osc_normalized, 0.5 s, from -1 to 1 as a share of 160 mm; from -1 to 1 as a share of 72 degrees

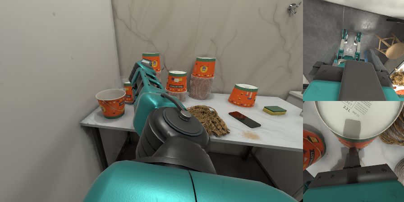R 270 -830 96, 28 -15 -95, -48 -88 0, 0. L 347 0 229, 0 0 -100, 0 -100 0, 94. Camera 56 -90 401, 15 -88 -44, -99 -17 0

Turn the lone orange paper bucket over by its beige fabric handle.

[-0.044, -0.025, 0.177, -0.032, -0.055, -0.051, 0.99, 0.000, 0.000, 0.000, 0.000, 0.000, 0.000, -1.00]
